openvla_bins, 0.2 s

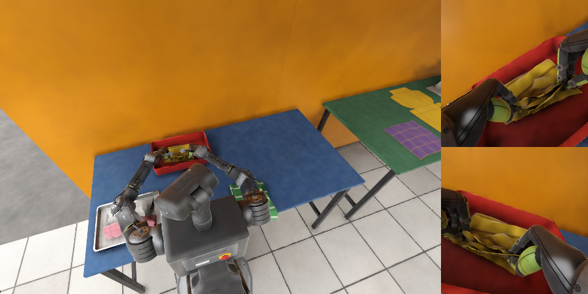R -207 53 1402, -34 56 75, -14 -82 55, 0, tips 16 35 122, 21 47 124, 3 44 123, -12 47 122, -28 88 110. L -335 72 1390, 24 50 83, 14 83 -54, 0, tips 17 -41 125, 23 -52 126, 6 -50 127, -12 -47 122, -28 -49 109. Base. Camera 1909, -2 -67 -74

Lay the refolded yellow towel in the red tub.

128 128 128 128 128 128 0 126 107 136 130 151 136 126 145 133 127 137 129 129 120 129 128 128 128 128 128 128 1 125 157 141 131 105 136 128 108 134 127 117 129 126 116 130 128 128 128
